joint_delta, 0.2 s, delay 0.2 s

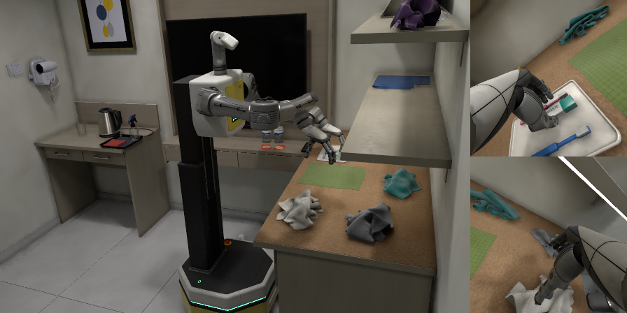R joints 80 54 -75 119 -126 90 -81, 554 -130 211, 0 0 -100, 96 -28 0, 104, tips 9 -10 133, 25 112 135, 7 113 135, -11 113 131. L joints -3 49 -14 121 24 -62 35, 532 411 49, 9 0 -100, -100 0 -9, 38, tips 14 -24 134, 25 -78 136, 7 -77 136, -11 -78 131. Torso joints 764. Base. Camera 884 -1787 887, -37 85 -36, 92 38 -7

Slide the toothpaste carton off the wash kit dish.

L496491495488491513496501t500500500i500500500m500500499r500500500 B500500500
